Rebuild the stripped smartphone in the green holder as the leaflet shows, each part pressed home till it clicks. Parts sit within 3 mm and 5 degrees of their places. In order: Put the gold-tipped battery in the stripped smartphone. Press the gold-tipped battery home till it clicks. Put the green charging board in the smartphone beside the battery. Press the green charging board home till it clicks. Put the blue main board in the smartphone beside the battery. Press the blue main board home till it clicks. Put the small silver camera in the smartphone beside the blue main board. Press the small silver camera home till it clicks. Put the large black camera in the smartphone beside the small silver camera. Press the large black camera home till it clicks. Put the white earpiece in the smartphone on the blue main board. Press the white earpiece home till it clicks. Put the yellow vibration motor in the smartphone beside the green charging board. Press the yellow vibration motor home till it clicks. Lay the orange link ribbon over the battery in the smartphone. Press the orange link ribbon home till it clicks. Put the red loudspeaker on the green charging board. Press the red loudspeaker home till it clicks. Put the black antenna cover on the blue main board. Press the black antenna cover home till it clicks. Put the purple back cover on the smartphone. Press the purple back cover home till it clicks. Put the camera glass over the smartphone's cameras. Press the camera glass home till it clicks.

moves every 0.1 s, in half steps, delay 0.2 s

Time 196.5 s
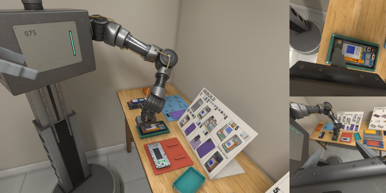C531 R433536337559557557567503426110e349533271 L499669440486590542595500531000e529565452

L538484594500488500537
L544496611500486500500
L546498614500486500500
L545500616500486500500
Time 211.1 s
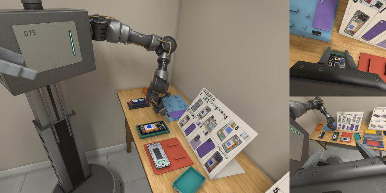C531 R433536337559557557567503426110e348533271 L542664461549586516531500405056e529557490

L583496581503502484500
L583496581505502485500e474492568
L582498578505502485500e477494552
L573514570503500486500
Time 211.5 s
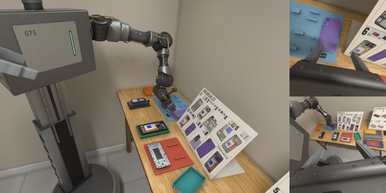C531 R433536337559557557567503426110e349533271 L558664477558580519530500405089e525554505

L560530557502502488500
L536542534502502492500e493532496
L516540513e493536492
L504528503
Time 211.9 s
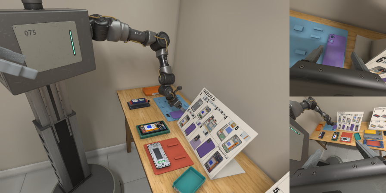C531 R433536338559557556567503426110e348533271 L570668489564575520530500405089e522557508

hold
hold
hold
hold
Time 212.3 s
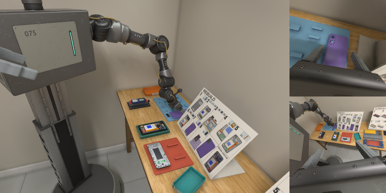C531 R433536337559557556567503426110e349533271 L571672489564574520530500405089e522560507

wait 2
L500510500
L500522500
L498530500
L500526500500498500500
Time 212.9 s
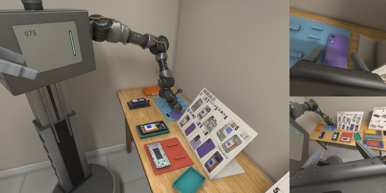C531 R433536337559557556567503426110e349533271 L571674489564574520530500405089e522562506

L500516500
hold
L500500502
L500500502500500500495
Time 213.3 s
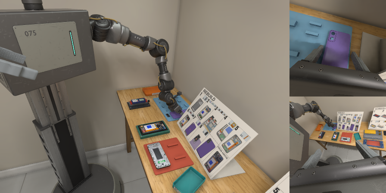C531 R433536337559557556567503426110e349533271 L571677489564574520531500405089e521565504

hold
L500500500500500500495
L500498500500500500495
hold
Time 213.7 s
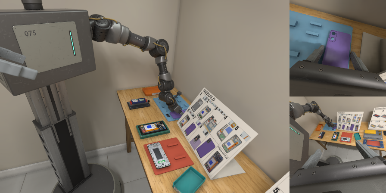C531 R433536337559557556567503426110e349533271 L571677489564574520531500405084e521565504

L500498500500500500495
hold
L500500500500500500495
hold
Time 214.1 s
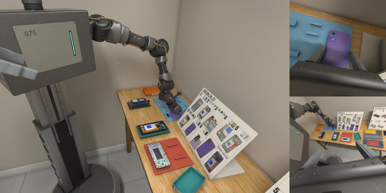C531 R433536337559557556567503426110e349533271 L571677489564574520531500405078e521565504

hold
L500482500
L500460500
L500436500
L500424500
L500416500
L500416500
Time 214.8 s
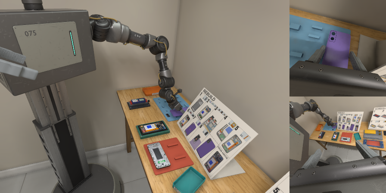C531 R433536337559557557567503426110e349533271 L571669489564574520530500405078e521557510

L500428498e491454533
L500446500
L502470500
hold
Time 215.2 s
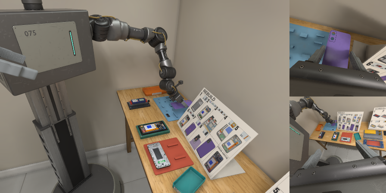C531 R433536337559557557567503426110e348533271 L571653489564574520530500405078e519548517

hold
hold
hold
L498500498
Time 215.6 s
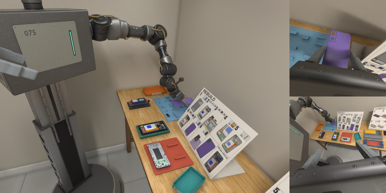C531 R433536337559557557567503426110e348533271 L571651489564574520531500405078e519547518

L497502485500504498500
L492508461500508498500
L483514435498512498500
L473518413498516498500e513532466
L464520407498514498500e509542467
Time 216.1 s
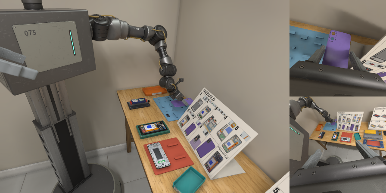C531 R433536338559557556567503426110e348533271 L570652485565574518527500404078e520549515

L459520414498512498500e504546472
L458516428498508500500e496546481
L459512442498506500500e488548489
L459512451e482552496
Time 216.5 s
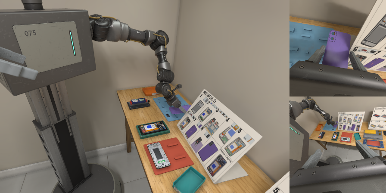C531 R433536337559557556567503426110e349533271 L563656468567573512519499402078e521558509

L460512457498504498500e477552501
L463510464e472552506
L462508468498500498500e467552510
L459508469e463556511
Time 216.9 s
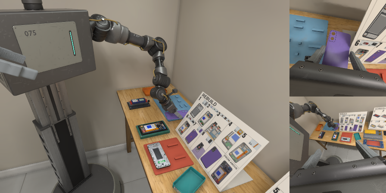C531 R433536337559557556567503426110e349533271 L556658459568573510517498401078e517568509

L455508470498498498500e461554510
L455508472498498498500e469546502
L456506477498496498500e484532490
L458506477
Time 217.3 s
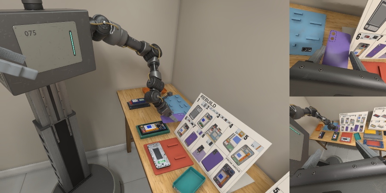C531 R433536337559557557567503426110e349533271 L547660453568572511518498402078e509579512

L458506477498498500500
L462506478498498500500
L463506480498500500500e525498458
L463506482498500500500
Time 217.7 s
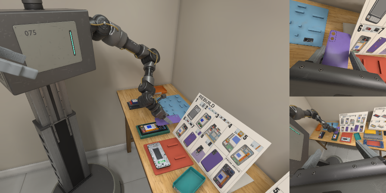C531 R433536338559557556567503426110e349533271 L539662450568572514523497403078e510582507

L468504489498498498500
L467504493e517500459
L466504497500496498500e516500461
L468504497500496500500e509506467
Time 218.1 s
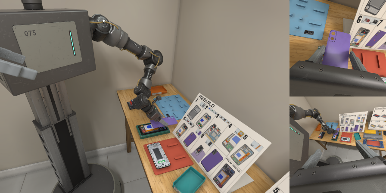C531 R433536337559557556567503426110e348533271 L531663447569571514524496403078e515581498

L474504499500496500500e505506475
L482502498500496500500
L490502500
hold
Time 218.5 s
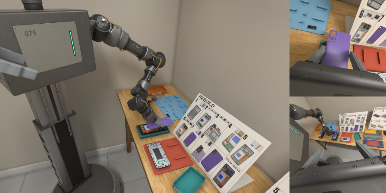C531 R433536337559557556567503426110e349533271 L526664446568571516526496404078e517582493

hold
hold
L487502501502498502500
L473506501503496505500
L459516500503494507500
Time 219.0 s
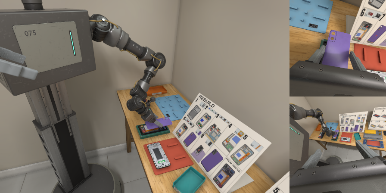C531 R433536337559557556567503426110e349533271 L525664447568571516527496404078e516582493

L457524499502494509500
L467530501
L482528500501498504500
L494518499
